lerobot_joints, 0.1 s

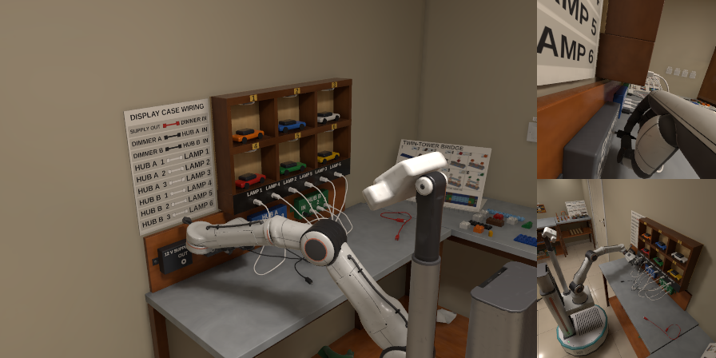R joints -19 34 71 -99 102 102, 779 -16 84, 44 -40 -80, -12 -91 39, 0, tips 23 52 154, 26 80 157, 9 64 89, -14 61 79, -31 59 72. Torso joints 290. Base. Camera -479 896 835, 73 -62 -31, -66 -75 -4
{"j1.pos": -18.9, "j2.pos": 33.9, "j3.pos": 71.2, "j4.pos": -98.5, "j5.pos": 102.3, "j6.pos": 101.7, "grip.pos": 0, "thumb_x.pos": 23.3, "thumb_y.pos": 52.1, "thumb_z.pos": 154.3, "index_x.pos": 25.8, "index_y.pos": 80.4, "index_z.pos": 157.3, "middle_x.pos": 9.5, "middle_y.pos": 64.1, "middle_z.pos": 88.8, "ring_x.pos": -14.0, "ring_y.pos": 61.1, "ring_z.pos": 79.1, "little_x.pos": -31.3, "little_y.pos": 59.2, "little_z.pos": 72.5, "t1.pos": 289.9, "forward.pos": 0.0, "left.pos": 0.0, "turn_left.pos": 0.0}

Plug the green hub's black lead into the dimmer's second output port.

{"j1.pos": -18.7, "j2.pos": 34.7, "j3.pos": 69.8, "j4.pos": -98.6, "j5.pos": 102.3, "j6.pos": 101.1, "grip.pos": 0, "thumb_x.pos": 26.1, "thumb_y.pos": 68.3, "thumb_z.pos": 146.2, "index_x.pos": 29.1, "index_y.pos": 63.4, "index_z.pos": 147.8, "middle_x.pos": 9.5, "middle_y.pos": 64.1, "middle_z.pos": 88.7, "ring_x.pos": -14.3, "ring_y.pos": 60.7, "ring_z.pos": 79.5, "little_x.pos": -30.8, "little_y.pos": 60.0, "little_z.pos": 72.4, "t1.pos": 289.9, "forward.pos": 0.1, "left.pos": 0.0, "turn_left.pos": 0.0}
